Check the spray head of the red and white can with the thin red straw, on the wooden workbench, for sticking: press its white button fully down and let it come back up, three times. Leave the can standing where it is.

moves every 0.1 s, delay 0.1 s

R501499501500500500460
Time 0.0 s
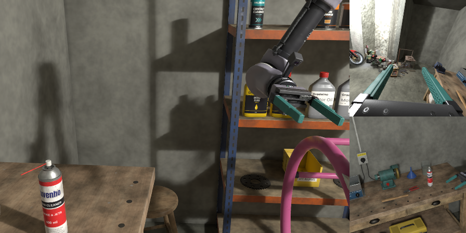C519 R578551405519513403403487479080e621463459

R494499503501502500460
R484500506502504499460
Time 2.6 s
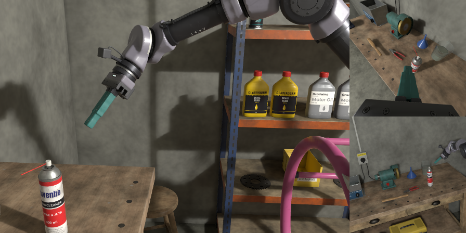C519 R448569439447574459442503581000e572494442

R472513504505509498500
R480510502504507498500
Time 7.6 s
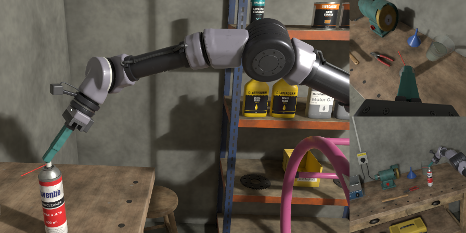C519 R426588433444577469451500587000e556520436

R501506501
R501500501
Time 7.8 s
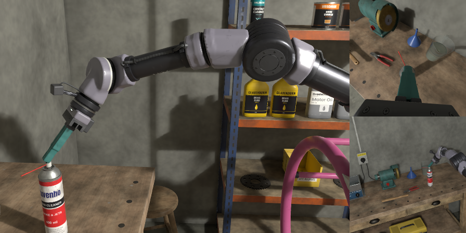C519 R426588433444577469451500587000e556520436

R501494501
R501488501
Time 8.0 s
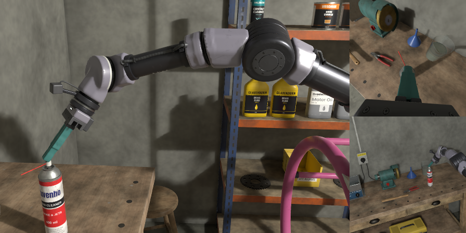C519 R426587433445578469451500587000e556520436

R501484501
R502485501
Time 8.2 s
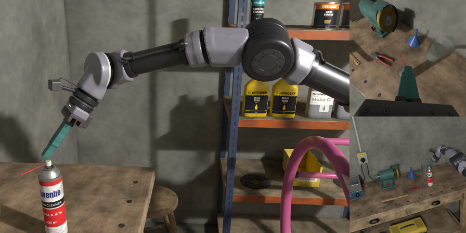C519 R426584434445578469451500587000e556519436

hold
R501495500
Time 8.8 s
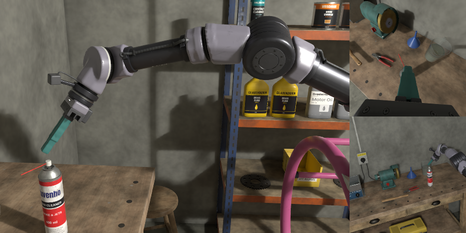C519 R426582434445578469451500587000e556519436

R510478505500500500540
R518469510500500500540
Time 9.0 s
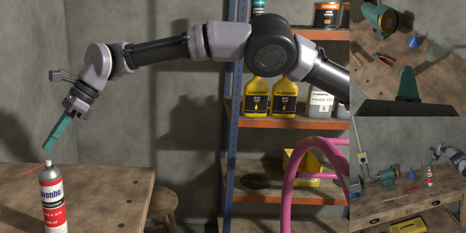C519 R428578434445578469451500587000e558515436

R526466514500500500540
R529467516500500500540
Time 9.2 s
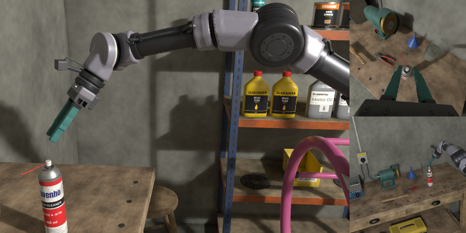C519 R433571437445578469451500587040e563507436

R528473515500500500540
R523480513
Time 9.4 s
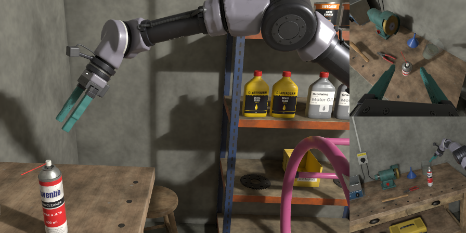C519 R439565441445578469451500587080e568500437

R518485510
R510492506
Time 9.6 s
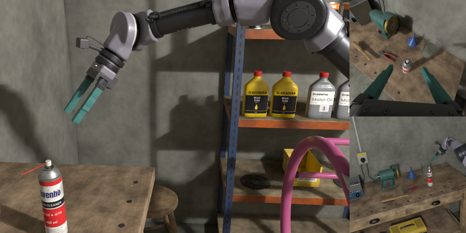C519 R443562443445578469451500587080e571496437

hold
hold
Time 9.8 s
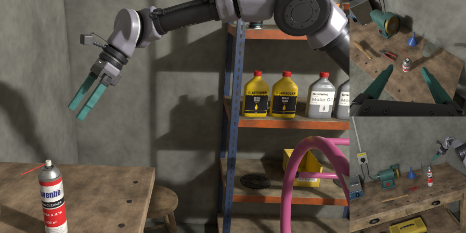C519 R444561443445578469451500587080e572496437

hold
hold
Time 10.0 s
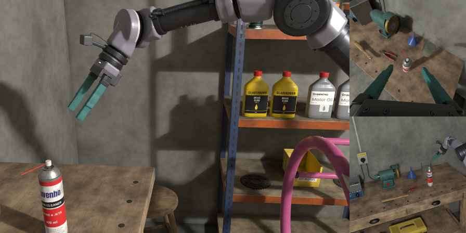C519 R444561443445578469451500587080e572496437

hold
hold
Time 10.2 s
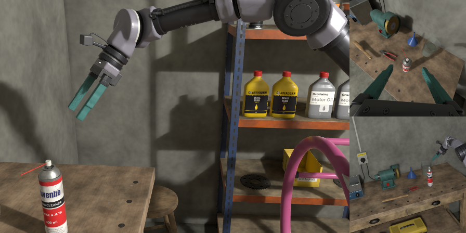C519 R444561443445578470451500587080e572496437

hold
hold
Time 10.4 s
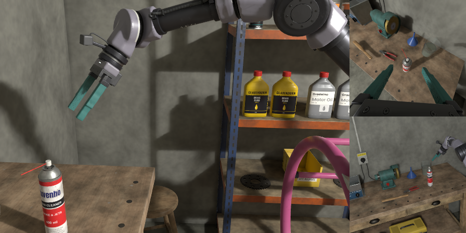C519 R444561443445578470451500587080e572496437

hold
hold
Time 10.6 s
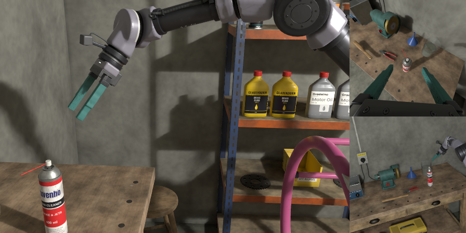C519 R444561443445578470451500587080e572496437

done
